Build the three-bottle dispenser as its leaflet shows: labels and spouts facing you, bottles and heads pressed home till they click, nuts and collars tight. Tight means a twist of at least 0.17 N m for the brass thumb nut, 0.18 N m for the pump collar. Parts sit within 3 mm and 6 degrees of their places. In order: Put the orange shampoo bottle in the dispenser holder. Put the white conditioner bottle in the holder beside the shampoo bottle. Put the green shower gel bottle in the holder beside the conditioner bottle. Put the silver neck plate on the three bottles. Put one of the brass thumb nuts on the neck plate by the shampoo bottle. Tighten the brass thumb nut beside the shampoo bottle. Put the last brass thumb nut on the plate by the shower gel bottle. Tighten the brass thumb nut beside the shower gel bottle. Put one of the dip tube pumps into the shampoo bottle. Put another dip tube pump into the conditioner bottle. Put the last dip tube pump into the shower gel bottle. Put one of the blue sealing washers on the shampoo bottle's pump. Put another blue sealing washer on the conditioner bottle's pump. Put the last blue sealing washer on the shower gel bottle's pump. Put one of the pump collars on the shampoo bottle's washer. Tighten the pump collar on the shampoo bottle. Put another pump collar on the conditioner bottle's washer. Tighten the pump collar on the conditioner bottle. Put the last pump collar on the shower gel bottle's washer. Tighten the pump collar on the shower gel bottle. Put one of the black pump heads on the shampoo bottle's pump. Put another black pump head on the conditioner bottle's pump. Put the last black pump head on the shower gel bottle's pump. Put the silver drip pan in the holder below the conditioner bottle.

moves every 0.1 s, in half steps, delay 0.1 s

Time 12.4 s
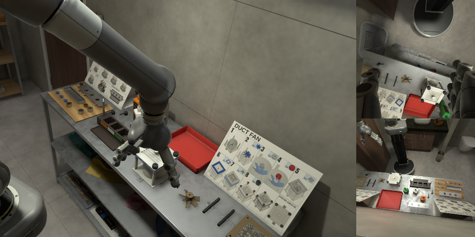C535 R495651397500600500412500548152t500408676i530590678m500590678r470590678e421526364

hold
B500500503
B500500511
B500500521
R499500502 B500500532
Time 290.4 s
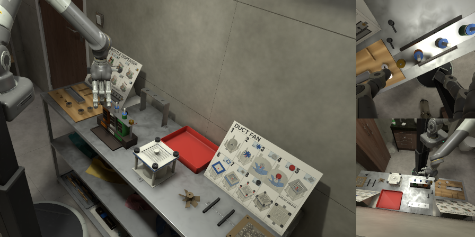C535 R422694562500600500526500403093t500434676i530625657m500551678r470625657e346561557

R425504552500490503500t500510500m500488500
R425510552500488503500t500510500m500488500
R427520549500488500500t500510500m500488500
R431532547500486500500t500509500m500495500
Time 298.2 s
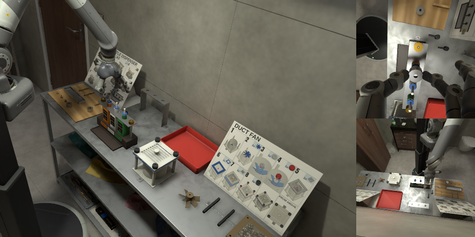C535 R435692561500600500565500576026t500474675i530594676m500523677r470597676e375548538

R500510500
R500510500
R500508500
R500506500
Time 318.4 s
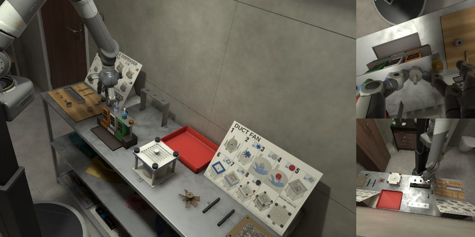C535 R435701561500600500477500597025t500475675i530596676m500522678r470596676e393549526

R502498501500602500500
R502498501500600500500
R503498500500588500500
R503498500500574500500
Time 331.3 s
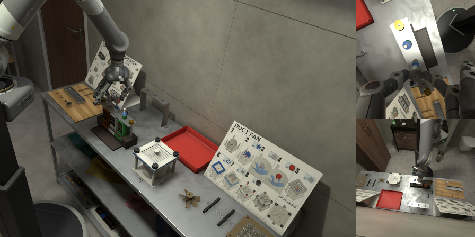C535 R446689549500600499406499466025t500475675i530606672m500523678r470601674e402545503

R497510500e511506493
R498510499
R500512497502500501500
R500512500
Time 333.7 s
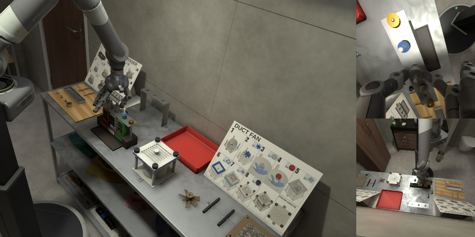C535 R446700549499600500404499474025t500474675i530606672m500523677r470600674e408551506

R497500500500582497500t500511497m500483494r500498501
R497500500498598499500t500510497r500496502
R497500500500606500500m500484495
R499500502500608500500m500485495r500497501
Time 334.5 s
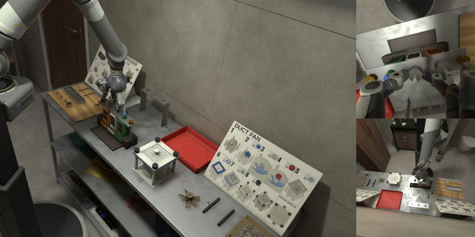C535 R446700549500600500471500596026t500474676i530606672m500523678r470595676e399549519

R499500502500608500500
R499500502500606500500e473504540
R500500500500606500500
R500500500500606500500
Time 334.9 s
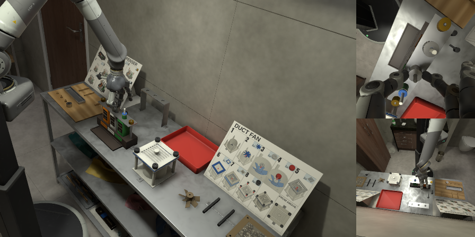C535 R446700549500600500551500586026t500474676i530606672m500523678r470595676e393550528

R499500502500606500500
R500500500500606500500
R500500500501606498500
R500500500501606498500
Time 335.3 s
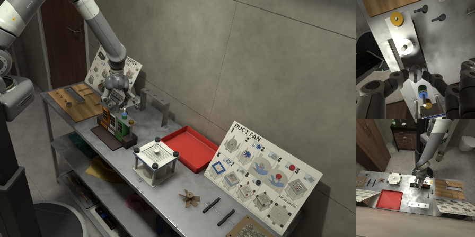C535 R446700549500600500598500521026t500474676i530606672m500523678r470595676e388552536

R500500500500606500500
R500500500500606500500
R500500500500606500500e467524545
R498500499500606500500
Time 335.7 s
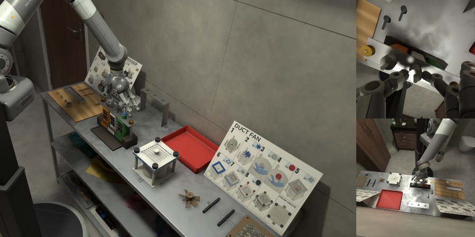C535 R446700549500600500582500442026t500474676i530606672m500523678r470595676e381557545

R498500499500608500500
R498500499500608500500
R498500499500606500500
R498500499500604500500
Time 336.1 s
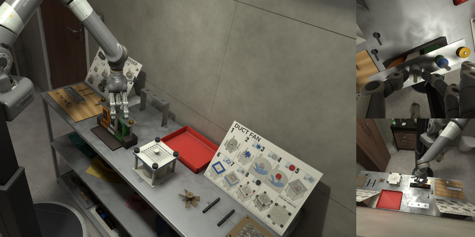C535 R446700549500600500512500401026t500474676i530606672m500523678r470595676e374564554

R498500499498604499500
R498502499498606499500
R498502499500608500500
R498500499500606500500
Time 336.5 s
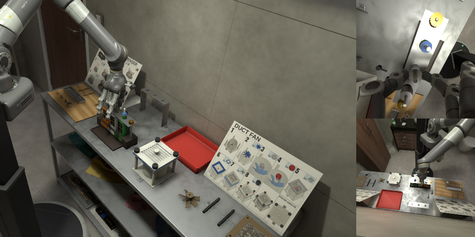C535 R446701549500600500428500430026t500474676i530606672m500523678r470595676e367573563

R498500499500606500500
R497500500500604500500
R498500499500588500500
R498500499500566500500
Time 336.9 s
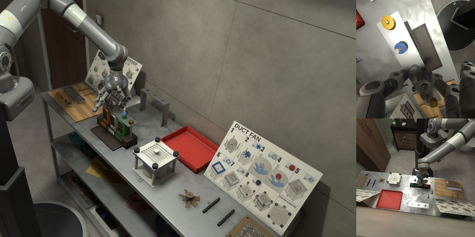C535 R446701549501600500401501489026t500474676i530606672m500523678r470595676e361584569

R498500499500536500500
hold
hold
R498498499500492500500t500507498m500490497
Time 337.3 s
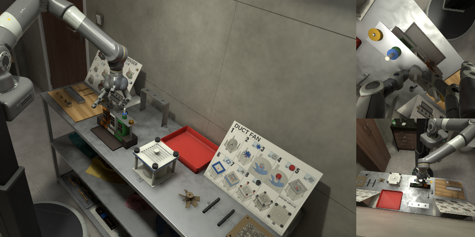C535 R446701549501600500400501505026t500474676i530606672m500523678r470595676e360586570

R498496499500482500500t500502499i500501500m500497499
R498496499500464500500t500499500m500501500
R498494499500442500500t500498500m500502500
R498496499500418500500t500497500i500500501m500504500
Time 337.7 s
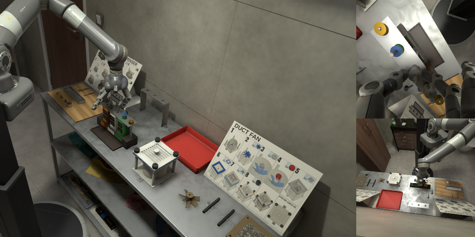C535 R446700549501600500403501478029t500472676i530606671m500524678r470595676e362582568

R498498499499400502500t500497500m500504500
R500500500499392502500i500499501
R503500500500390500500i500504498r500502499
R501498498500390500500i500512493m500501500r500515492
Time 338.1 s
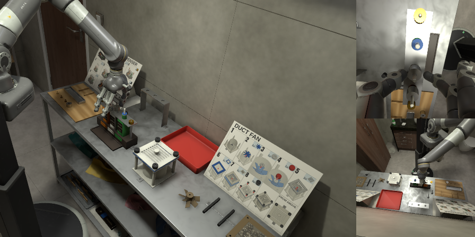C535 R446700549500600500449500414036t500469676i530603674m500528678r470595676e368571561

R500498500500392500500i500515489m500501500r500520489
R500498500500392500500i500510492r500520488
R502500501500392500500r500516489
R502500501500392500500i500512490r500510492
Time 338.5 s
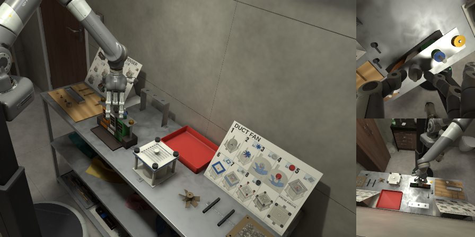C535 R446700549500600500540500408037t500469676i530611668m500529678r470620661e375562552

R501498498500392500500i500514489r500506494
R500498500500390500500r500504496
R500500500500392500500r500505496
R502500501500392500500i500502498r500503497
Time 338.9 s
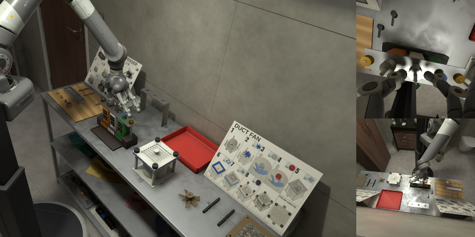C535 R446700549501600500591499460037t500469676i530624658m500529678r470621660e382555542

R502498501499392502500r500504496
R500498500499392502500
R499500502500392500500r500501499
R499500502500392500500
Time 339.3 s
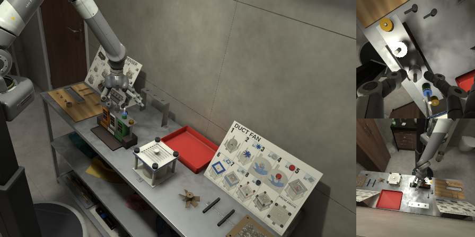C535 R446700549501600500591500542037t500469676i530624657m500529678r470625657e389551533

R500500500500392500500
R498500499500392500500
R498500499500392500500e522494469
R499498502499392502500
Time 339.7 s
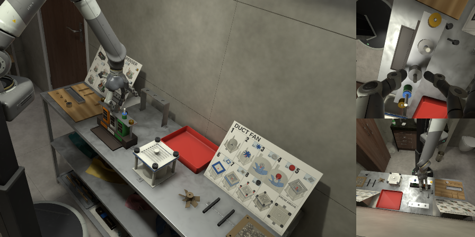C535 R446700549501600500529499596037t500469676i530624657m500529678r470625657e395549525

R499500502499392502500
R500500500500394500500
R500500497500392500500
R498500499500392500500
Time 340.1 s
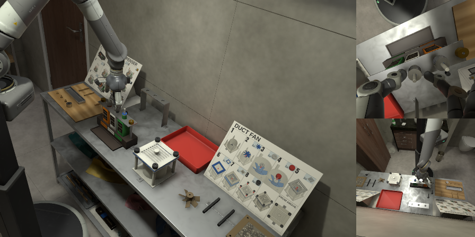C535 R446700549500600500448500585037t500469676i530624657m500529678r470625657e400549518

R498500499500392500500
R498500499500392500500m500501500
R500500500500392500500
R500500500500392500500
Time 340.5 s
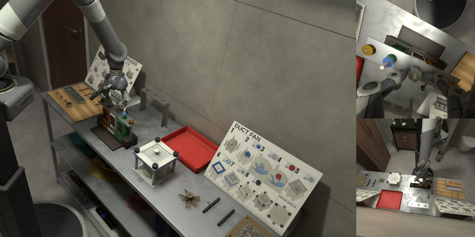C535 R446700549500600500400500507037t500469676i530624657m500529678r470625657e405549510

R501500498500396500500
R500504497500412500500
R498506499500434500500e521512473
R499504502500464500500
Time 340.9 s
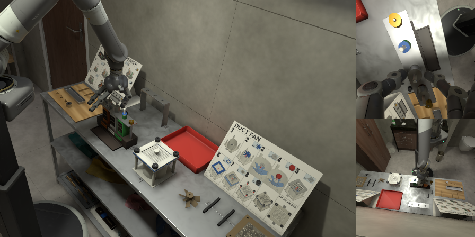C535 R446700549500600500412500452037t500469676i530624657m500529678r470625657e410551503

hold
hold
hold
Rt500505499m500496500
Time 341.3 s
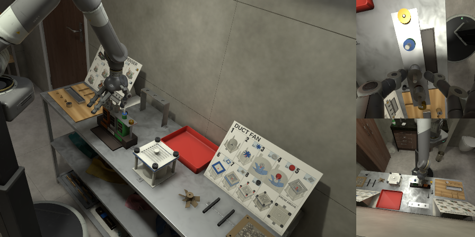C535 R446701549500600500415500448037t500469676i530624657m500529678r470625657e411551502

Rt500506499m500491500
Rt500506500m500496500
Rt500500501m500496500
Rt500504499m500494498
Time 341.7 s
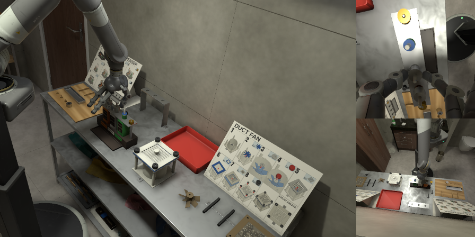C535 R446701549500600500415500448028t500472676i530624657m500523678r470624657e411551502

Rt500512496i500495505m500481493r500494505
Rt500521492i500493506m500470487r500493506
Rt500523491i500493506m500467485r500492506
R500500500500504500500t500523491i500492506m500467485r500492506
R500500500500526500500i500492506r500492506
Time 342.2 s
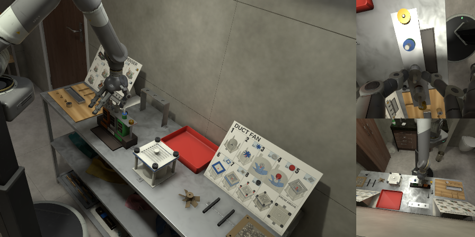C535 R446701549500600500414500449025t500474675i530617664m500522677r470616664e411551502

R500500500500554500500i500492506r500492505
R500500500500582500500i500492505r500492505
R500500500500602500500i500492505r500492505
R500500500500610500500r500492505
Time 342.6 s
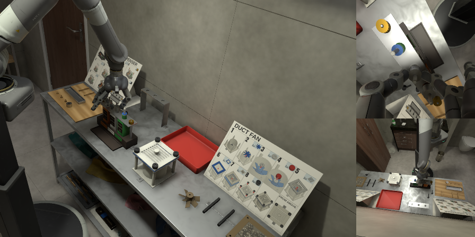C535 R446701549500600500400500505025t500474675i530607671m500522677r470607670e407550508

R500500500500610500500i500494503r500492505
R500500500500610500500r500491504
R500500500500610500500i500495502
R500500500500610500500i500495502r500495502
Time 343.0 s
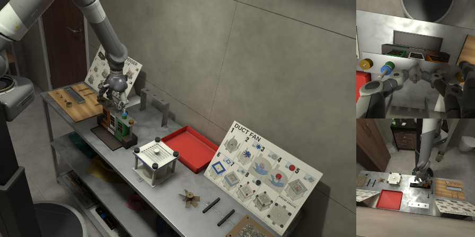C535 R446701549500600500439500579024t500474675i530600674m500522677r470596675e403550515

R498500499500610500500i500495502
R498500499500608500500
R500500500500608500500
R498500499500610500500
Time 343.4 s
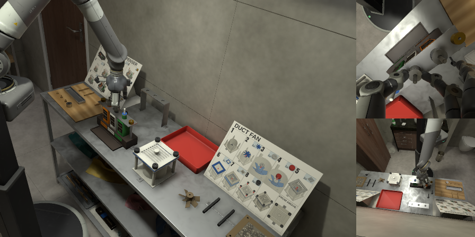C535 R446701549500600500518500598024t500474675i530596676m500522677r470594676e397550523

R498500499500610500500
R498500499500610500500
R500500500500610500500
R498500499500610500500
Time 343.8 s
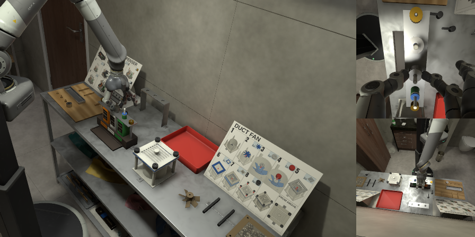C535 R446701549500600500586500550024t500474675i530596676m500522677r470594676e392551531

R498500499500608500500
R497500500500608500500
R498500499500610500500
R498500499500610500500
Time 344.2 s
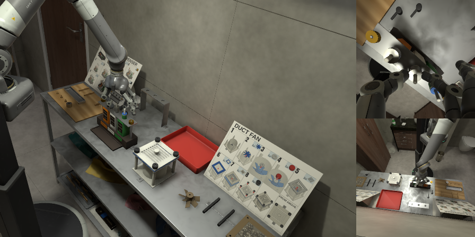C535 R446701549500600500591500458024t500474675i530596676m500522677r470594676e386554539

R498500499500608500500e465524547
R498500499500608500500
R498500499500610500500
R498500499500610500500
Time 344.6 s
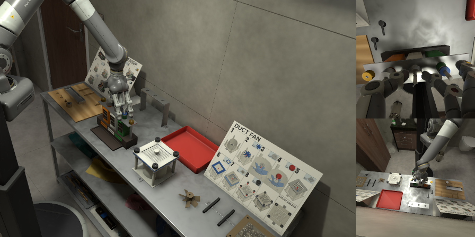C535 R446701548500600500539501408024t500474675i530596676m500522677r470594676e378560549

R498500499498606499500
R498500499498594499500
R498500499500576500500
R500500500500556500500
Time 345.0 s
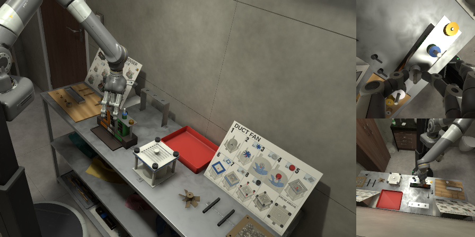C535 R446701549500600500468500405024t500474675i530596676m500522677r470594676e372567557

R500500500500542500500
R498500499500536500500
R498500499500536500500
R498500499500536500500
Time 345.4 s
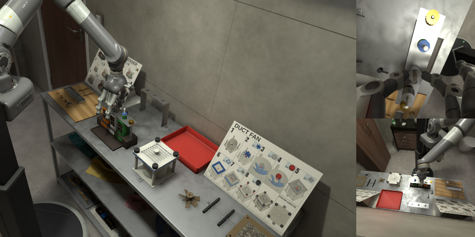C535 R446701549500600500441500419024t500474675i530596676m500522677r470594676e369571560

R498500499500536500500
R498500499500534500500
R498500499500534500500
R498500499500536500500
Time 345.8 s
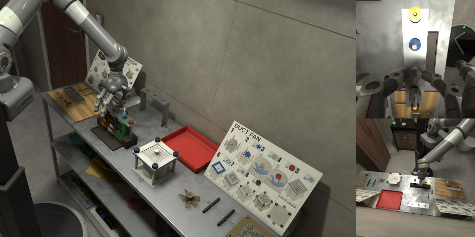C535 R446701549500600500421500438024t500474675i530596676m500522677r470594676e367574563

R498500499500536500500
R498500499500536500500
R498500499500536500500
R498500499500536500500
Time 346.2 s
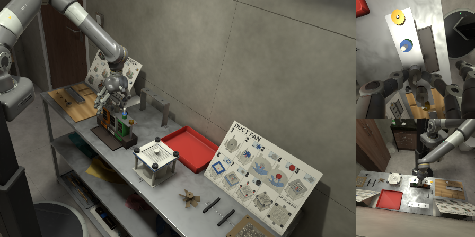C535 R446701549500600500406500465025t500474675i530596676m500522677r470594676e365578565

R498500499499538502500
R498500499500538500500
R498500499500538500500
R497500500500538500500
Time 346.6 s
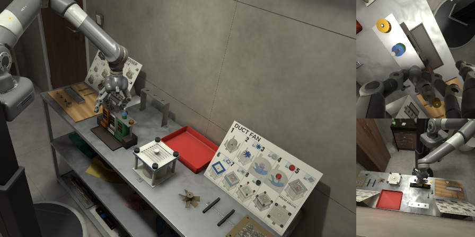C535 R446701548500600500401500489025t500474676i530596676m500522677r470594676e363582567

R498502503500534500500
R499502504500522500500
R499500502
hold
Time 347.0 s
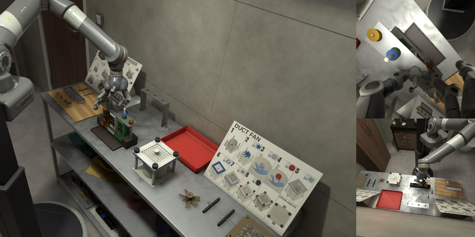C535 R446701549500600500400500505024t500474676i530596676m500521677r470594676e362584569

hold
Rt500518493m500476490
Rt500506498m500491497
Rt500499500m500501500
Rt500498500m500502500
Rt500497500m500503500
Rt500496500m500504500
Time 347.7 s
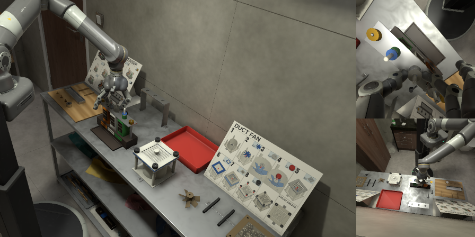C535 R446701549500600500400500506031t500470676i530596676m500524678r470594676e362584569

Rt500494500i500514493m500507500r500514493
Ri500520489r500517491
Rt500499500i500520488r500517490
Ri500514490r500516489
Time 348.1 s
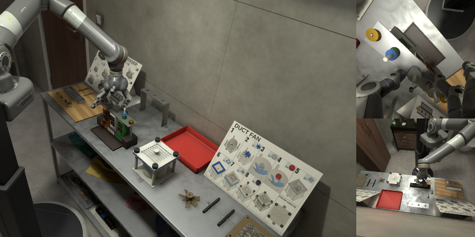C535 R446702549500600500400500506041t500466676i530615665m500530678r470611667e362584569

Rt500501500i500510491r500513490
Ri500507494r500511492
Ri500505496r500506495
hold
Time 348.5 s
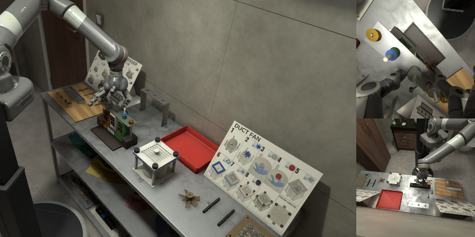C535 R446702549500600500400500506041t500467676i530624658m500531678r470624658e362584569

Ri500501499r500501499
R500500500500498500500
R500498500500492500500t500504499i500499501m500495499r500499501
R500498500500482500500t500502500i500502498m500499500r500501500
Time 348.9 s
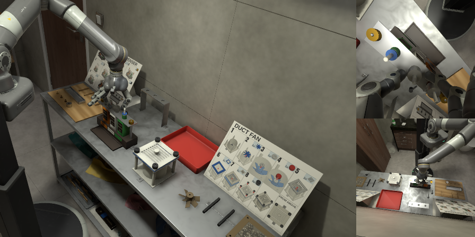C535 R446701549500600500400500503040t500467676i530622660m500530677r470624657e362584569

R500496500500464500500t500505499i500502498m500494499r500498501
R501496498500442500500t500499500i500502498m500501501r500500499
R500496497500418500500t500499500i500503497r500501499
R498498499500398500500i500504496r500503497
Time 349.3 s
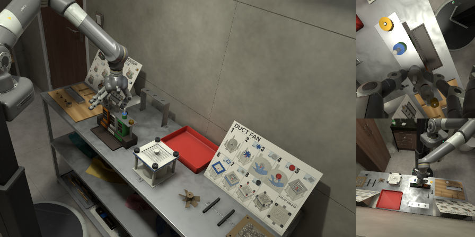C535 R446701549500600500408500460036t500469675i530622660m500528678r470620661e365577565

R500500500500390500500r500503497
R500500500500388500500i500504496r500505496
R501498498500388500500i500503497r500505496
R501498498500392500500
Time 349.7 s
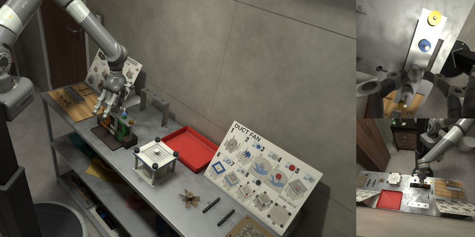C535 R446701549500600500470500405037t500468675i530622660m500529678r470622659e372567557

R500502500500410500500
R502506501500434500500
R502504501500464500500i500503497
R500500500
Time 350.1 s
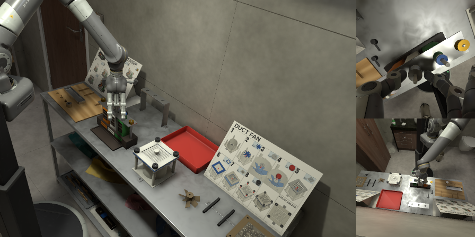C535 R446702549500600500523500403037t500468675i530620661m500529678r470625657e377562551

hold
Ri500503497
Rt500503500i500505496m500496500
Rt500510500m500495500
Rm500495500
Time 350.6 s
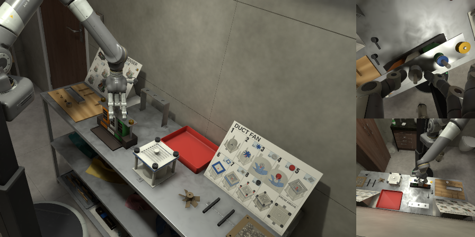C535 R446702549500600500522500402035t500469675i530620661m500527678r470625657e377562551

Rt500504500m500495500
Rt500503499m500494498r500499501
Rt500511496i500499501m500481493r500496504
Rt500520492i500495504m500470486r500493506
